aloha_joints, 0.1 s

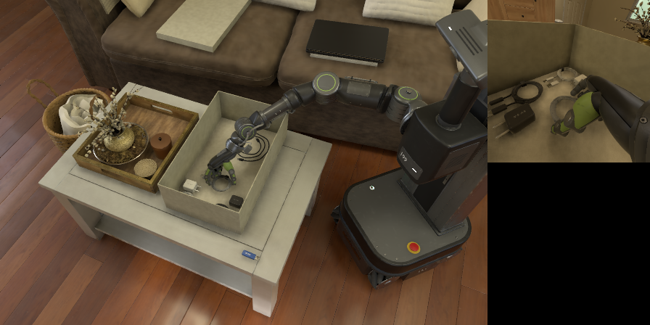R joints 93 48 64 55 130 29 -165, 679 -253 32, 13 52 -85, 96 -28 -3, 49, tips 17 4 114, 17 87 107, 6 51 61, -12 48 55, -26 46 51. Torso joints 352. Camera 834 503 1176, -18 -57 -80, -93 36 -4
[1.617, 0.834, 1.125, 0.952, 2.266, 0.510, -2.883, 0.58, 0.017, 0.004, 0.114, 0.017, 0.087, 0.107, 0.006, 0.051, 0.061, -0.012, 0.048, 0.055, -0.026, 0.046, 0.051, 0.352]

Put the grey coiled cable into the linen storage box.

[1.566, 0.813, 1.161, 0.906, 2.292, 0.514, -2.944, 0.40, 0.017, 0.010, 0.114, 0.017, 0.083, 0.107, 0.006, 0.051, 0.061, -0.012, 0.048, 0.055, -0.025, 0.046, 0.051, 0.352]
